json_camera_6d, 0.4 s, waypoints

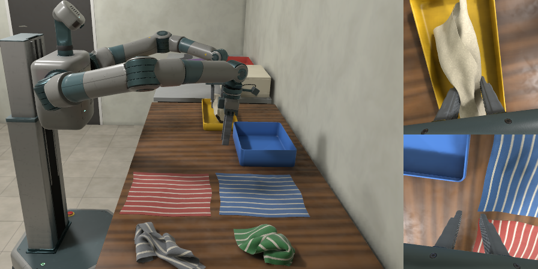R 88 18 1429, -11 92 37, 0 37 -93, 40. L 81 -152 2013, -2 93 37, -100 -2 -1, 36. Base. Camera 676, 2 -93 -37
{"right": {"position": [0.088, 0.018, 1.429], "rotation": [0.994, 0.104, 0.043, 0.002, 0.368, -0.930], "gripper": 0.040}, "left": {"position": [0.081, -0.152, 2.013], "rotation": [0.000, 0.372, -0.928, -1.000, -0.022, -0.009], "gripper": 0.036}, "base": [0.000, 0.000, 0.000]}

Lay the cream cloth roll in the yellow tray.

{"right": {"position": [0.088, 0.019, 1.428], "rotation": [0.994, 0.104, 0.043, 0.002, 0.370, -0.929], "gripper": 0.040}, "left": {"position": [0.081, -0.149, 2.016], "rotation": [0.003, 0.373, -0.928, -1.000, -0.025, -0.013], "gripper": 0.031}, "base": [0.001, 0.000, 0.000]}
